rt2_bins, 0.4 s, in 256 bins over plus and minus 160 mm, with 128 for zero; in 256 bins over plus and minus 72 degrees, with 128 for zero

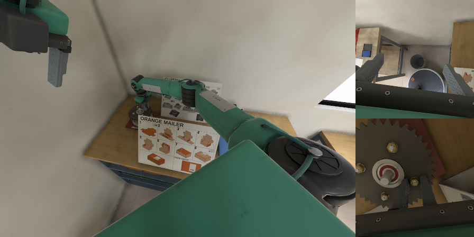R 787 -153 112, 0 -1 -100, 48 -88 1, 21. L 379 100 619, 10 59 -80, 64 -66 -40, 110. Base. Head -30 49. Camera 124 -39 716, 57 -33 -75, -50 -87 0

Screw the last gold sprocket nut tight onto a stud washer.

0 128 128 128 128 128 217 206 128 128 128 128 128 128 0 128 128 128 128 128
